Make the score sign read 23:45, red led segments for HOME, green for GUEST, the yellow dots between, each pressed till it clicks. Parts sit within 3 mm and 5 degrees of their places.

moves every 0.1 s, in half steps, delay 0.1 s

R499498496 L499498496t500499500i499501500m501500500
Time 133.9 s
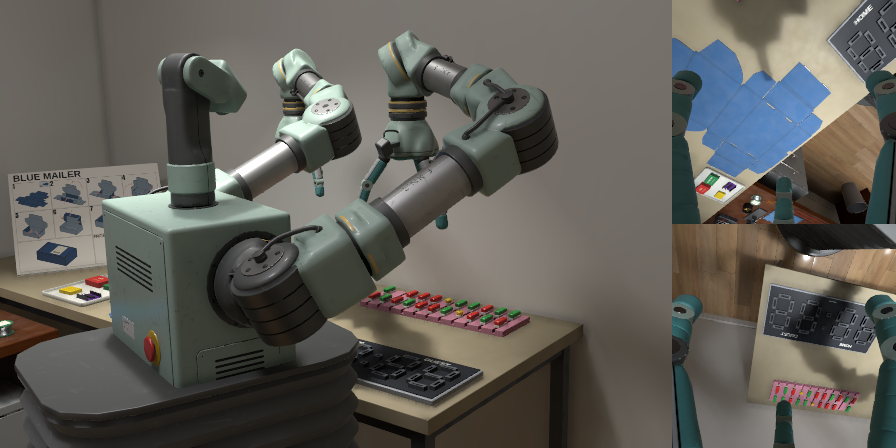C511 R527563583500600500446500584142t500418647i571541647m429541647e557525523 L477569693500600500554500416142t500582647i571459647m429459647e495533629

R500498494 Lt500491500i492505500m508505500
R504498490 Lt500488500i490506500m510506500
R511498477 L499496499t500489500i490505500m510506500
R520498466 Lt500492500i491505500m509505500
R526498455 Lt500494500i490505500m510506500
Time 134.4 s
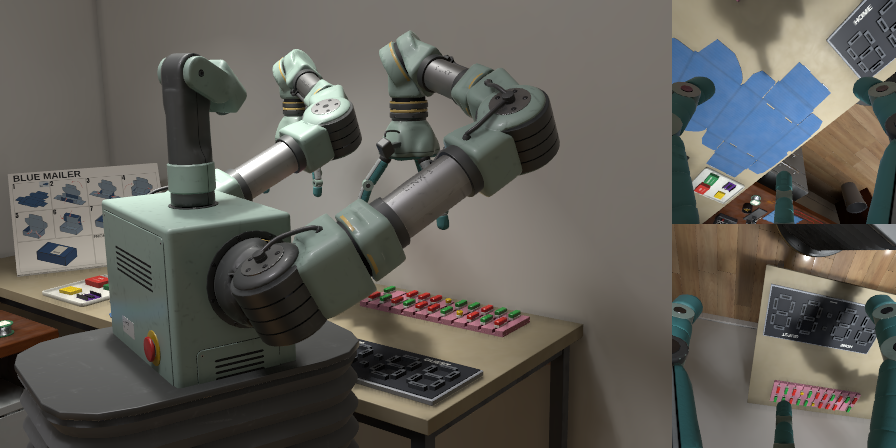C511 R528563582500600500446500584142t500418647i571541647m429541647e557525522 L477569693500600500554500416125t500571647i561465647m439465647e495533629

R529498449 Lt500495500i490506500m510506500
R526498455 L499496496t500495500i491506500m510505500
R519498465 L499494496t500493500i490506500m510505500
R510498479 Lt500492500i490506500m510506500
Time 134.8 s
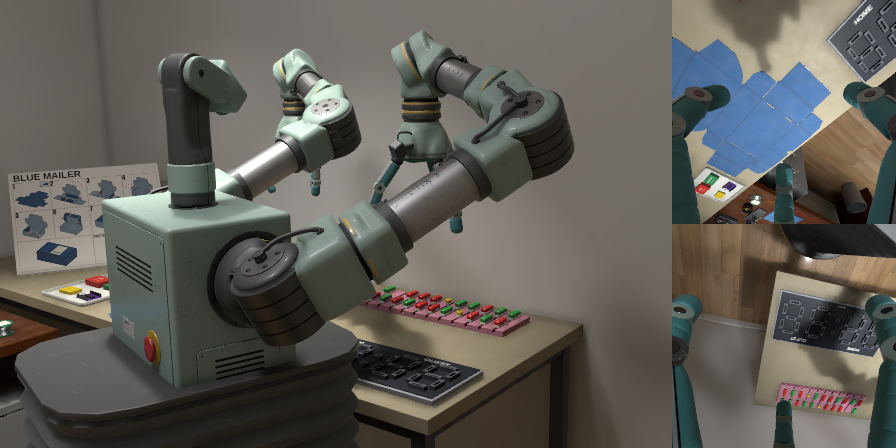C511 R532563575500600500446500584142t500418647i571541647m429541647e560525514 L477569693500600500554500416103t500563647i550471647m450471647e495532629

Lt500492500i490506500m510506500
R500498494 Lt500492500i490506500m510506500
Lt500491500i489506500m510506500
Lt500491500i489506500m511506500
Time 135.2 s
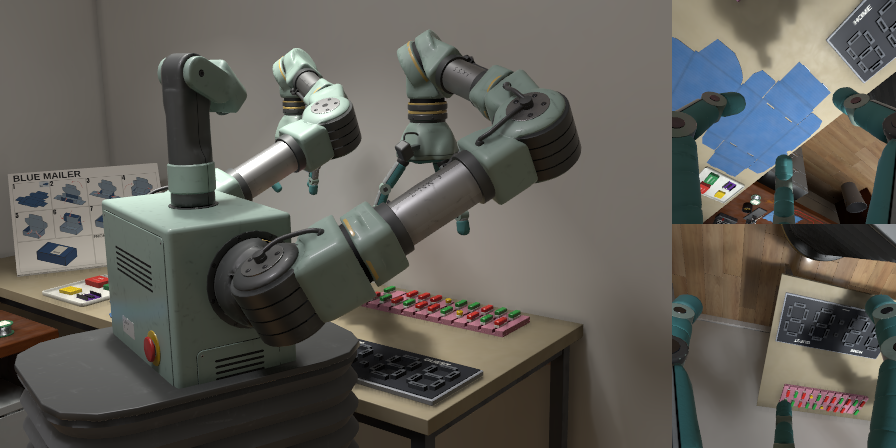C511 R534563572500600500446500584142t500418647i571541647m429541647e561526511 L477569693500600500554500416078t500554647i538478647m462478647e495532629

Lt500489500i489506500m511506500
Lt500488500i489506500m511507500
Lt500488500i495503500m505503500
R497496497 L497496497t500487500i495503500m505503500
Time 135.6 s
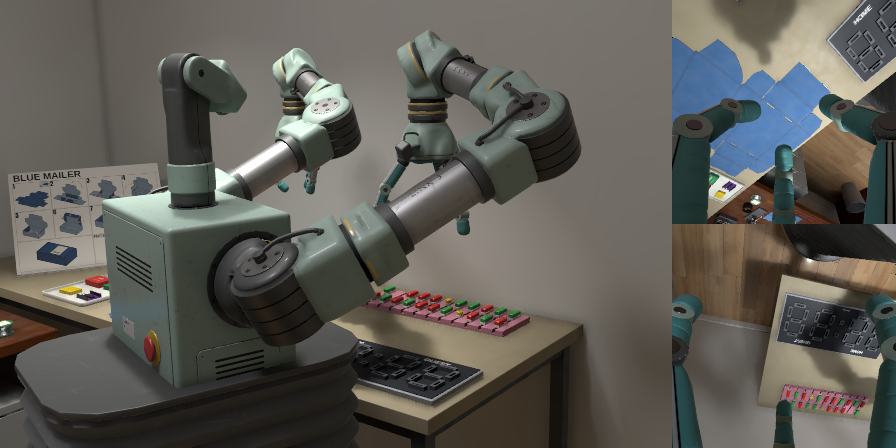C511 R534563572500600500446500584142t500418647i571541647m429541647e561526511 L477569693500600500554500416051t500541647i526485647m474485647e495532629

L499494496t500487500
R496496496 Lt500494498i490506497m510506497
Lt500483492i476514487m524514487
L497498497t500494498i493504497m507504497
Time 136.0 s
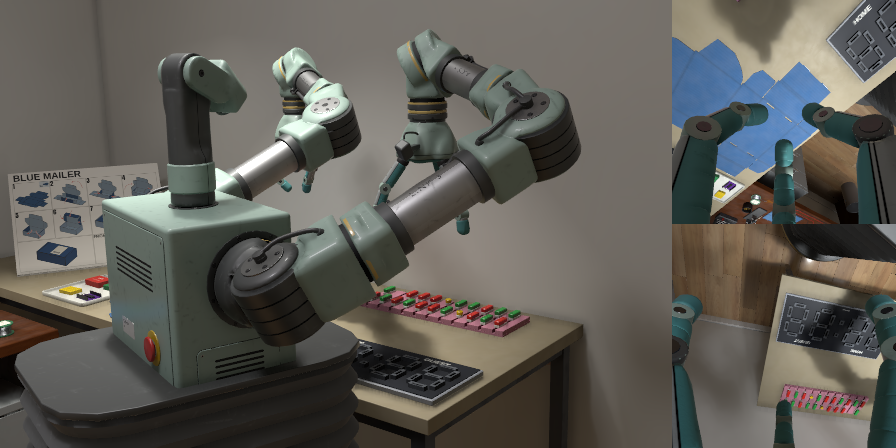C511 R534563572500600500446500584142t500418647i571541647m429541647e561525511 L477568693500600500554500416032t500526647i520488647m480488647e495532629

L497498497t500500502i507496503m493496503
hold
R500496497 L497496497
R500490497e501496501 L497490497e500494503
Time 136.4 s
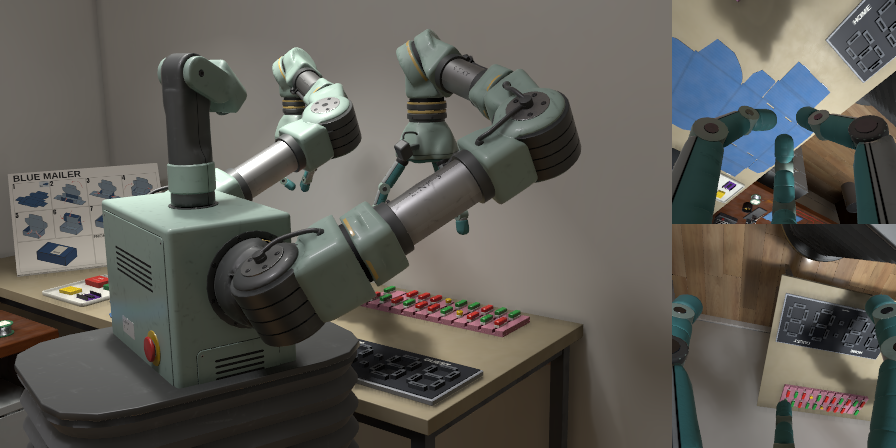C511 R534563572500600500446500584142t500418647i571541647m429541647e561525511 L477568693500600500554500416024t500522646i516491645m484491645e495532629

R500480497e501484501 L499478499e500484503
R499466499e501470501 L499464499e500468503
R497452497e501456501 L499450499e499456501
R497438497e499444501 L499438496e497444500
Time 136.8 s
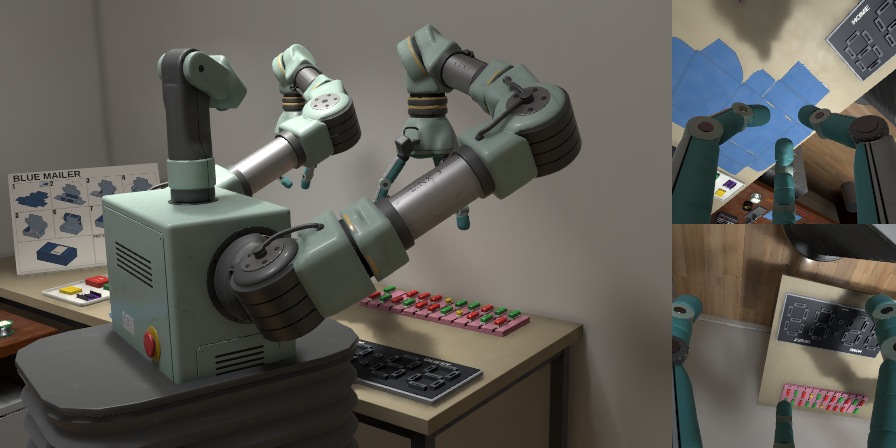C511 R534561572500600500446500584142t500418647i571541647m429541647e561523511 L477566693500600500554500416030t500523647i520489647m480489647e495530629

R497430497e496438501 L499430496e496438501
R499432499e496440501 L499434496e496440501
R499442499e499446501 L497442497e499448501
R499446499e501450501 L499446499e500450503
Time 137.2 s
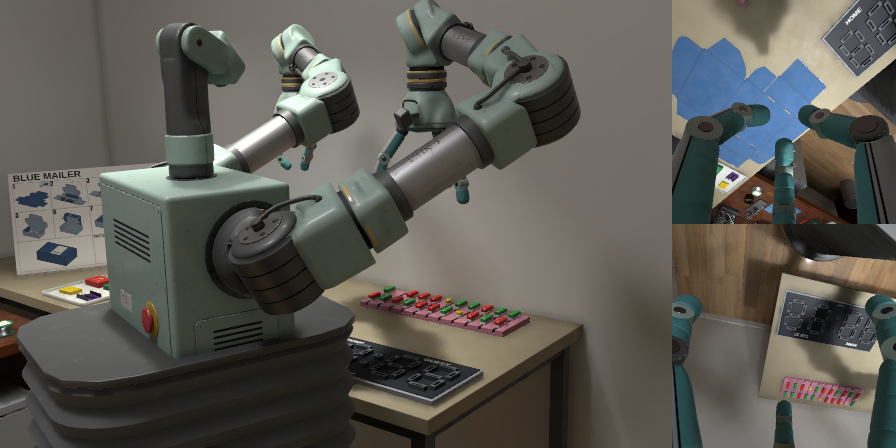C511 R534550572500600500446500584142t500418647i571541647m429541647e560513511 L477555693500600500554500416030t500523647i520489647m480489647e494520629

R499446499e501448501 L499446499e500448503
R499442499e501446501 L499442499e500446503
R497442497e501446501 L497442497e500446503
R497442497e501446501 L499440496e500446503
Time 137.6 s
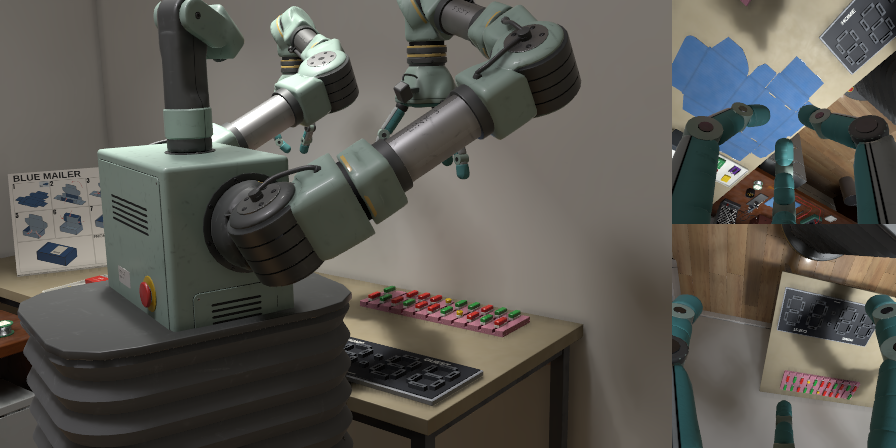C511 R534541572500600500446500584142t500418647i571541647m429541647e560504511 L477547693500600500554500416030t500523647i520489647m480489647e494511629

R497442497e501448501 L499442496e501446501
R500444497e501448501 L500444497e501448501
R500444497e501448501 L499444499e500448503
R500444497e501448501 L499444499e500448503
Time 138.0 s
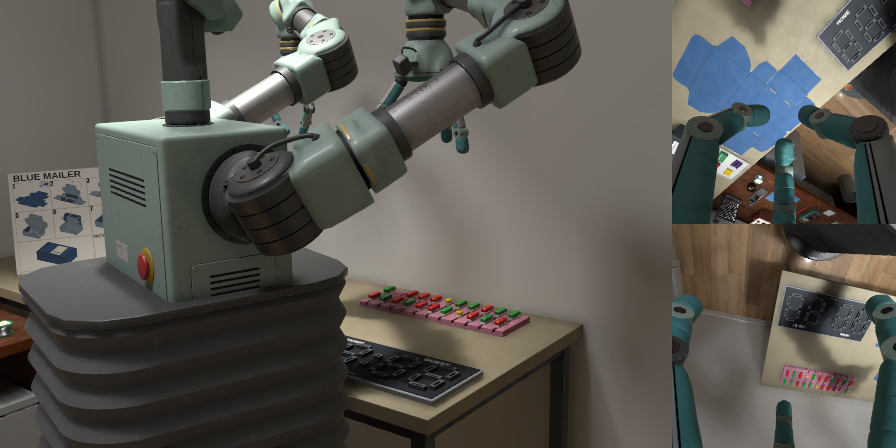C511 R534532572500600500446500584142t500418647i571541647m429541647e560495511 L477537693500600500554500416030t500523647i520489647m480489647e494502629

R497444497e501448501 L497444497e500448503
R497446497e501448501 L497444497e501448501
R497450497e504452501 L497448497e503452503
R497458497e507458501 L499458496e506458503
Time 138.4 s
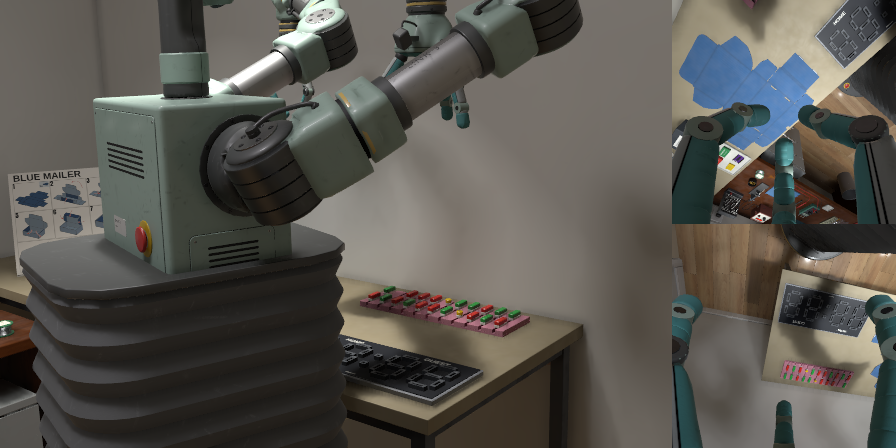C511 R534523572500600500446500584142t500418647i571541647m429541647e560486511 L477529693500600500554500416030t500523647i520489647m480489647e494493629

R499472499e506472503 L499472496e506472503
Le504488501
L499494499
R499498496
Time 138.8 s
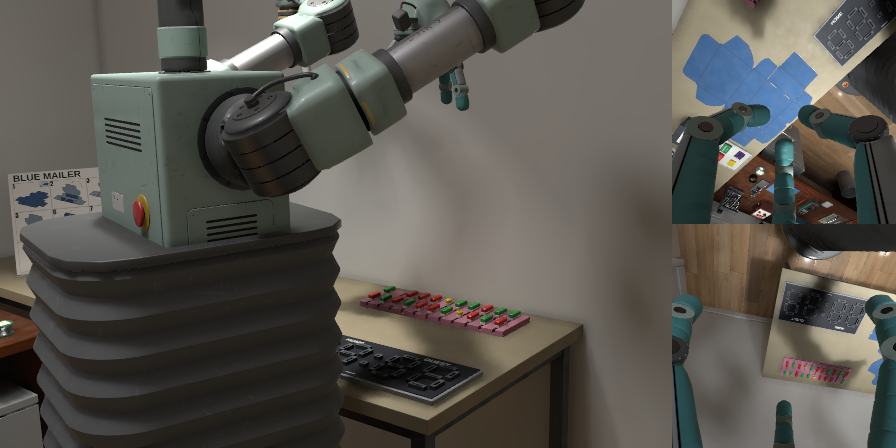C511 R534518572500600500446500584142t500418647i571541647m429541647e561480511 L476523693500600500554500416030t500523647i520489647m480489647e495487629

hold
hold
hold
R497496497
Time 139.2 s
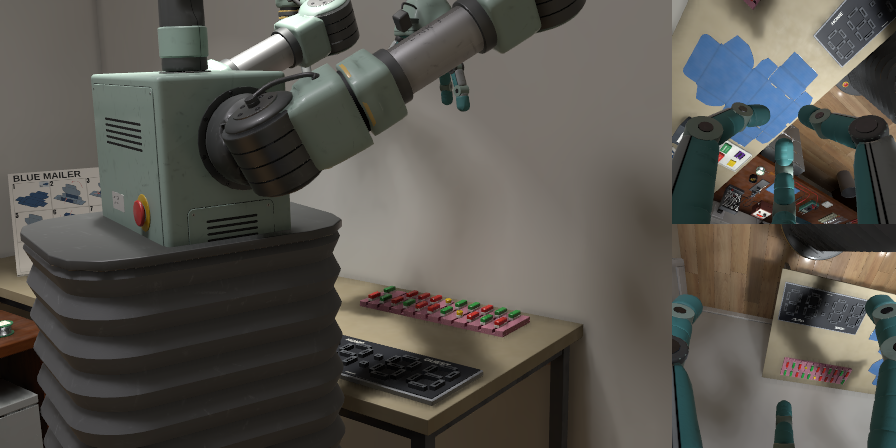C511 R534518572500600500446500584142t500418647i571541647m429541647e561480511 L477523693500600500554500416030t500523647i520489647m480489647e495487629

B500500496
B499501489
B498502480
B498503471
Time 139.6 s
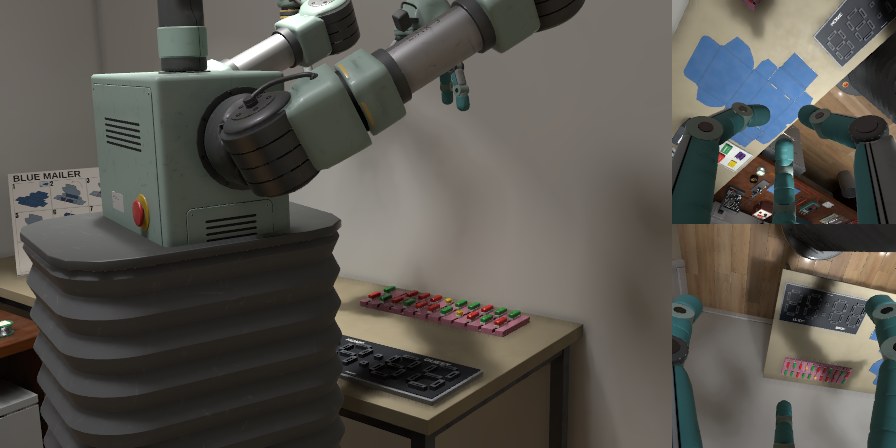C511 R534518571500600500447500585142t500418647i571541647m429541647e560480510 L478523693500600500553500415030t500523647i520489647m480489647e496487628

B497504462
B497505453
B496506446
B496506438
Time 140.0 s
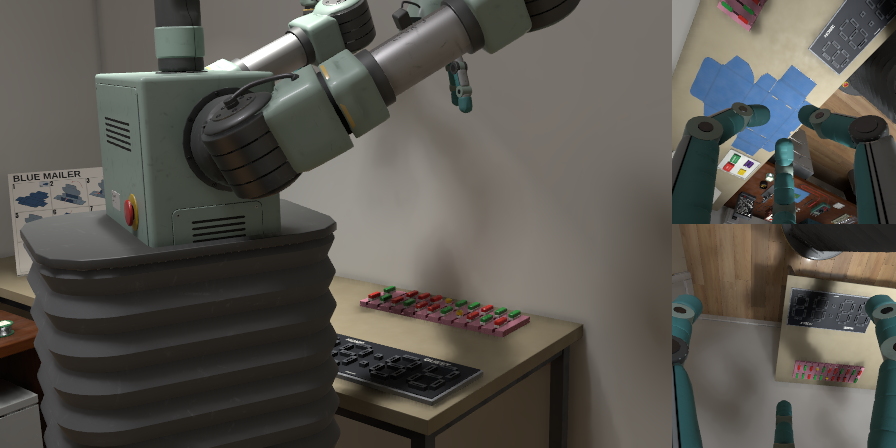C511 R535518563500600500456500590142t500418647i571541647m429541647e556480499 L492523689500600500544500410030t500523647i520489647m480489647e503487624

B495507432
B495507426
B494508422
B494509417
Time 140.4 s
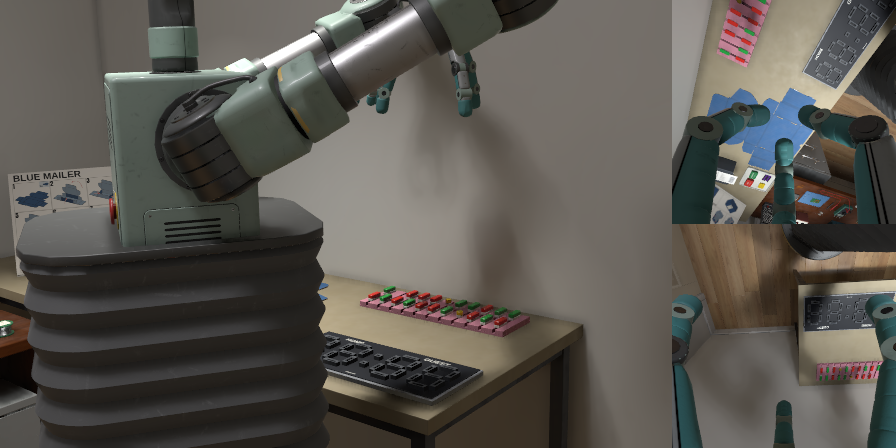C511 R536518547500600500473500596142t500418647i571541647m429541647e544480481 L517523679500600500527500404030t500523647i520489647m480489647e516487613

B494509414
B494509411
B494509410
B494510409
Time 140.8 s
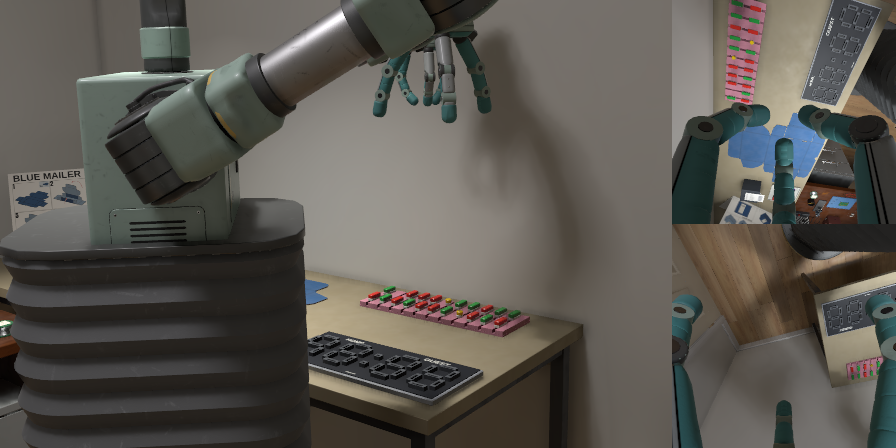C511 R533518527500600500496500600142t500418647i571541647m429541647e525480461 L544523660500600500504500400030t500523647i520489647m480489647e528487596

B494510410
B494509412
B494509415
B494508418
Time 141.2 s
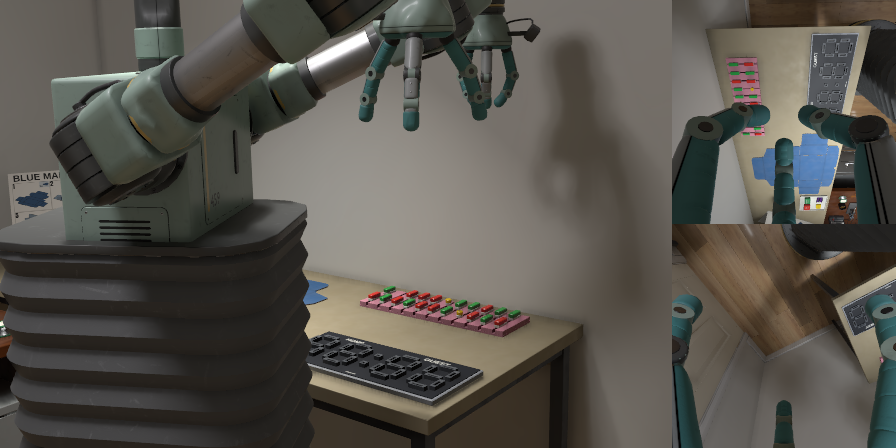C511 R524518507500600500521500598142t500418647i571541647m429541647e501480445 L569523633500600500479500402030t500523647i520489647m480489647e537487575

B494508422
B495507427
B496507433
B496506440
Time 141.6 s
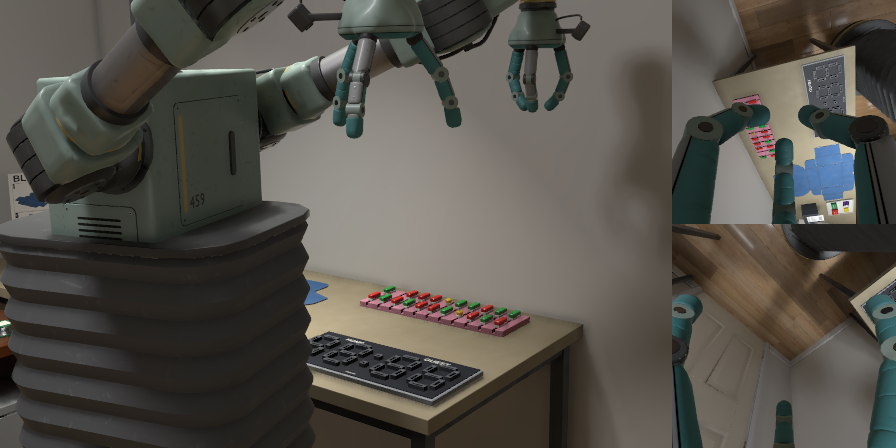C511 R513518492500600500542500591142t500418647i571541647m429541647e476480436 L584523606500600500458500409030t500523647i520489647m480489647e540487556

B496506447
B497505455
B497504463
B498503472
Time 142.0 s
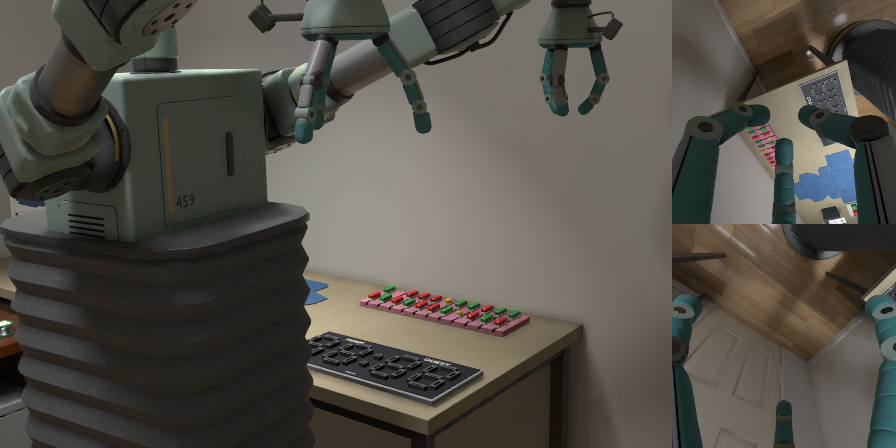C511 R503518483500600500555500583142t500418647i571541647m429541647e459480434 L591523585500600500445500417030t500523647i520489647m480489647e540487542

B498502481
B500501491
hold
hold
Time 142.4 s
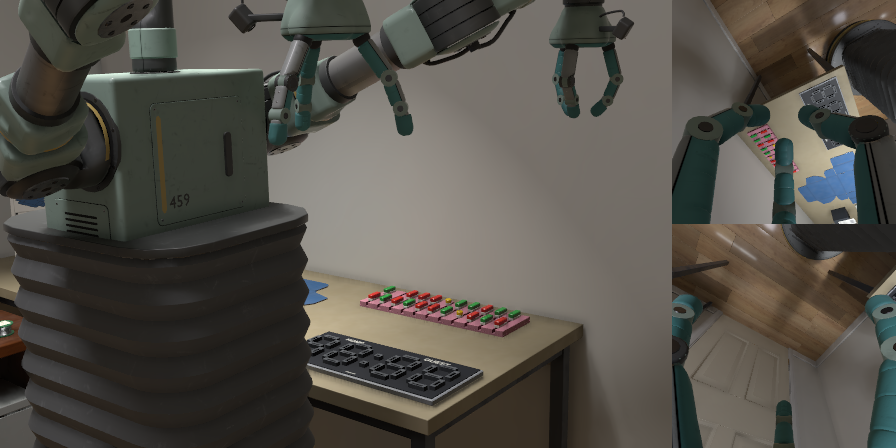C511 R499518480500600500560500580142t500418647i571541647m429541647e451480434 L592523576500600500440500420030t500523647i520489647m480489647e539487537

hold
hold
hold
L493502513500504500500t500499500i499500500m501500500
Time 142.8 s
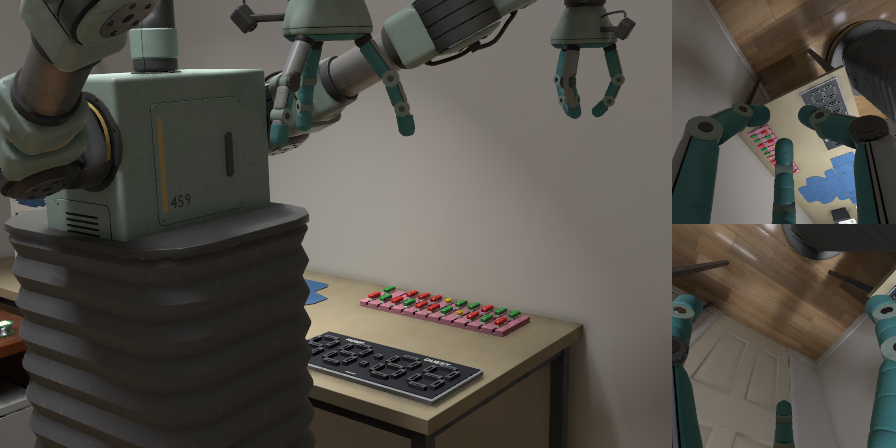C511 R499518480500600500560500580142t500418647i571541647m429541647e452480434 L593523576500600500440500420030t500523647i520489647m480489647e539487537

L490508527499510499500
L487522555499520499500
L484534578499530499500
L481550597500538500500
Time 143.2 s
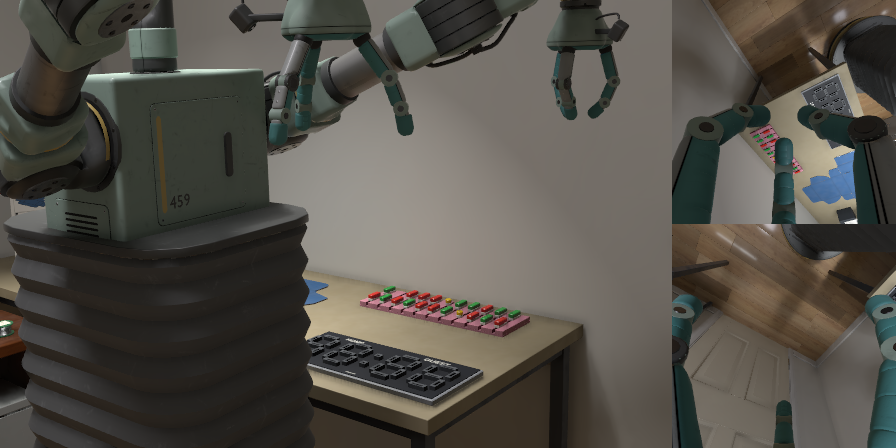C511 R499518480500600500560500580142t500418647i571541647m429541647e452480434 L592525580500600500436500423028t500522647i519489647m481489647e541488538

L478558606500542500500
L475566612501542501500
L474568610500544500500
L474572610500544500500
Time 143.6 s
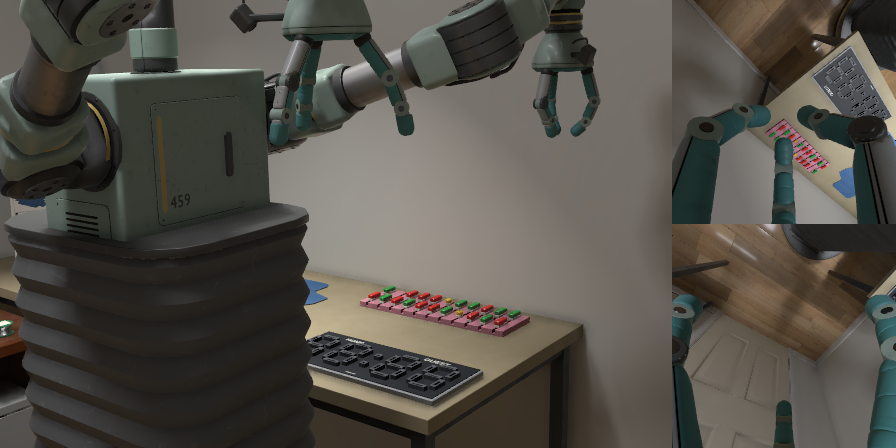C511 R499518481500600500560500580142t500418647i571541647m429541647e452480434 L589534596500600499421500438028t500522647i519489647m481489647e549497544

L475574609500544500500
L475578609501544499500
L475582609501542499500
L475584609501542499500
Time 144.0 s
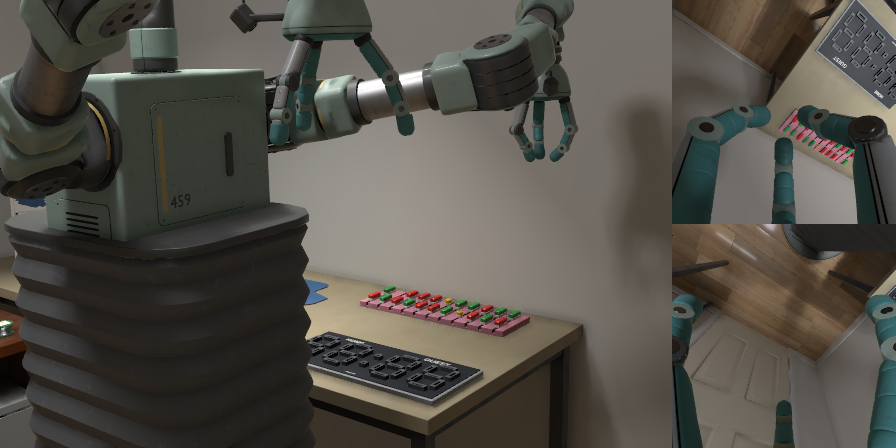C511 R499518481500600500560500580142t500418647i571541647m429541647e452480434 L585546614500600499408500460028t500522647i519489647m481489647e557509555

L475588609500542500500e532594589
L475590609500544500500
L475594609500544500500
L475594609501544499500
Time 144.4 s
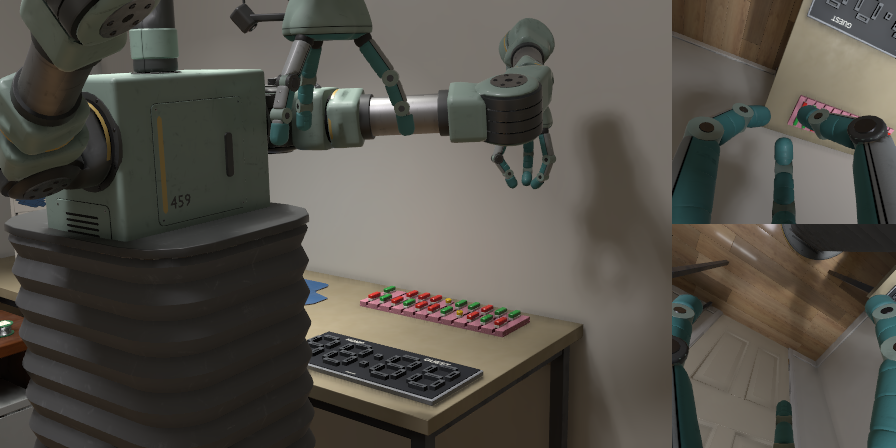C511 R499518481500600500560500580142t500418647i571541647m429541647e452480434 L582561632500600499402500483028t500522647i519489647m481489647e563524569

L475598609501544499500
L475602609501542499500
L475604609500542500500
L475608609500542500500
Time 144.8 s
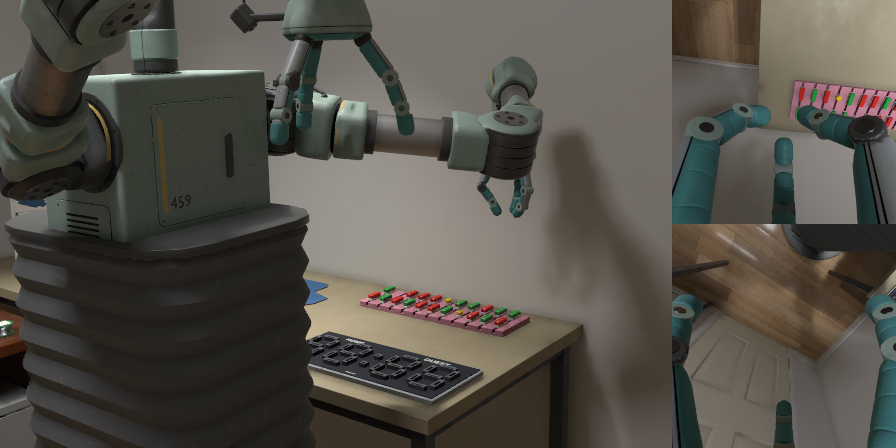C511 R499518481500600500560500580142t500418647i571541647m429541647e452480434 L579578650500600500400500508028t500522647i519489647m481489647e564539585

L475610609501544499500
L475614609501544499500
L475616609501544499500
L475618609501542499500
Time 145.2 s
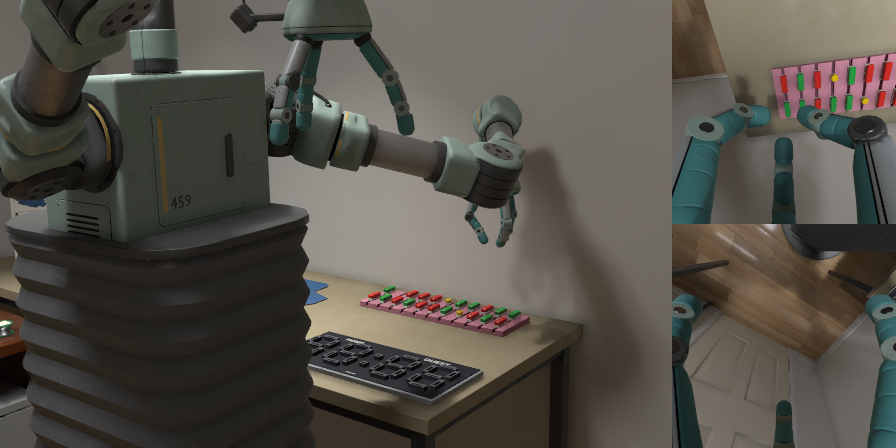C511 R499518481500600500560500580142t500418647i571541647m429541647e451481434 L575596668499600499405500532028t500522647i519489647m481489647e559553602

L475620606501542499500e426578613
L478614600501538499500
L478602589501536499500
L484578566500526497500
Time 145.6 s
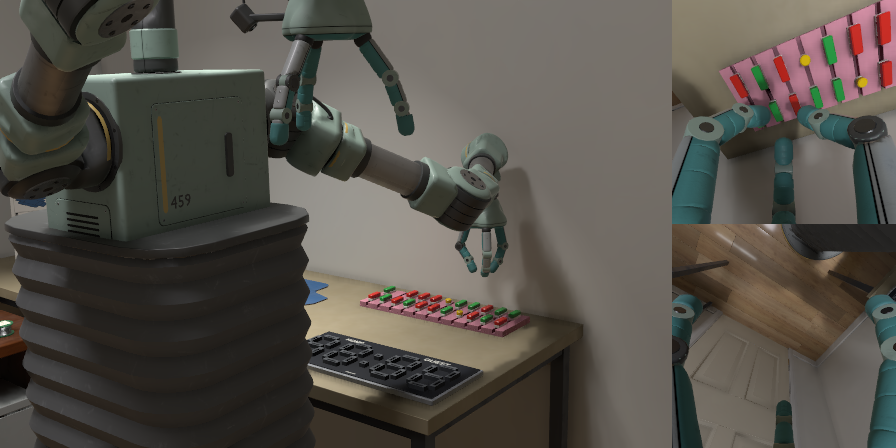C511 R499518481500600500560500580142t500418647i571541647m429541647e452480433 L572616686499600500416500554028t500522647i519489647m481489647e548565621

L488554540501516499500
L494528517501508499500
hold
hold
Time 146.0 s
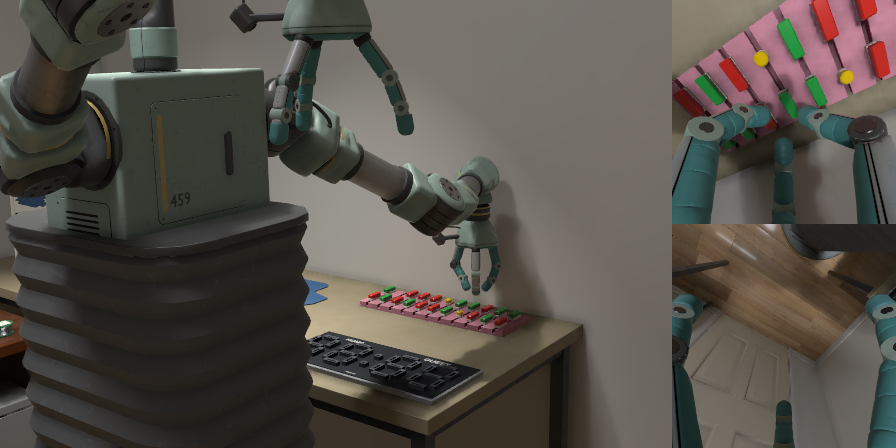C511 R499518481500600500560500580142t500418647i571541647m429541647e452480433 L570628695500600499423500563028t500522647i519489647m481489647e540569631

hold
hold
hold
L497512503
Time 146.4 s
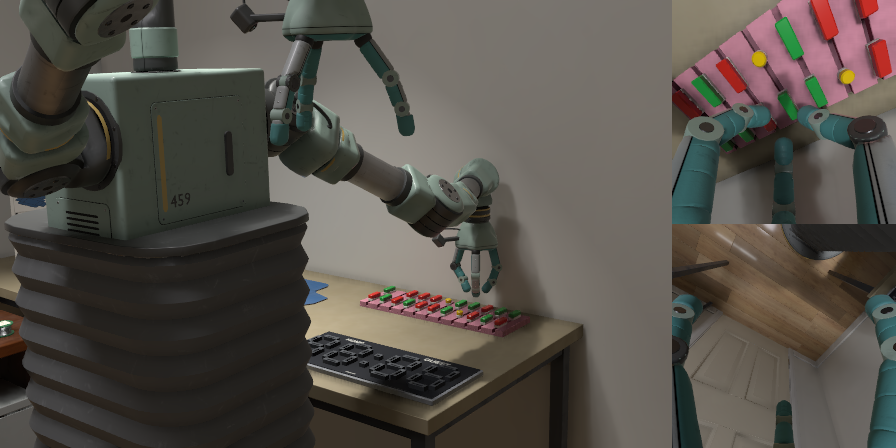C511 R499518480500600500560500580142t500418647i571541647m429541647e452480433 L570628695500600500423500564028t500522647i519489647m481489647e540570632

L497528503
L499538501
L497536500
L499530499
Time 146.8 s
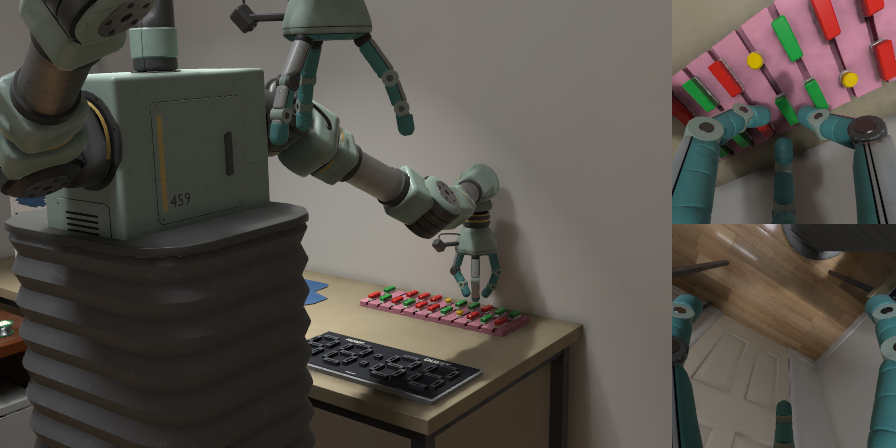C511 R499518481500600500560500580142t500418647i571541647m429541647e452480433 L570632695500600500423500564028t500522647i519489647m481489647e538571633

L497524500
L499514499
hold
hold
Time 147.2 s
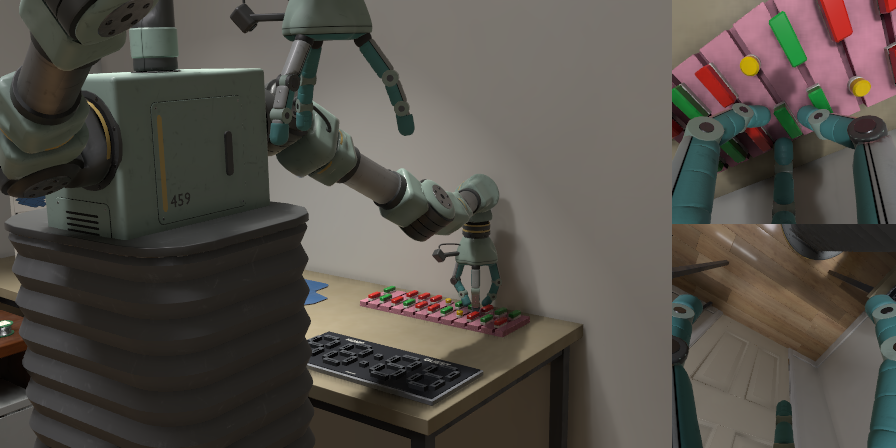C511 R499518481500600500560500580142t500418647i571541647m429541647e452480433 L570637695500600500423500564028t500522647i519489647m481489647e536572634

hold
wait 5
Lt500495500i496503500m504503500
hold
Lt500495500i496503500m504503500
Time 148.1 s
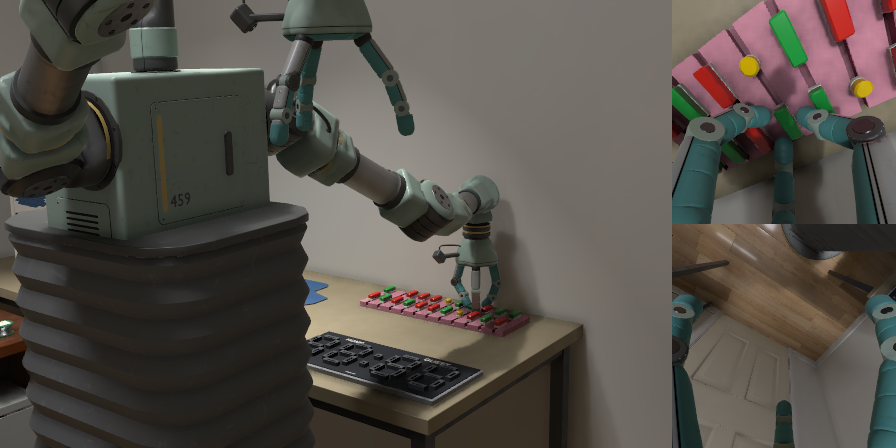C511 R499518481500600500560500580142t500418647i571541647m429541647e452480433 L570637695500600500423500564024t500520647i518490647m482490647e536572634

Lt500495500i495503500m505503500
Lt500499500i495503500m505503500
Li500500499m505503500
Lt500501499m506504499
